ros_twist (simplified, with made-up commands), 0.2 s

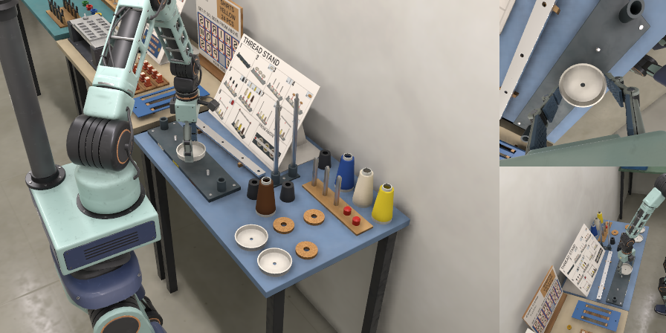R 369 346 78, 0 -1 -100, -53 -85 1, 88. Base. Camera -187 -1024 1151, 38 69 -62, 87 -49 0

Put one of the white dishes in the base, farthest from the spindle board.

twist: {linear: {x: 0.021, y: 0.232, z: -0.023}, angular: {x: 0.00, y: 0.00, z: 0.00}}
gripper: {position: 0.080}
cmd_vel: {linear: {x: 0.000, y: 0.000}, angular: {z: 0.00}}
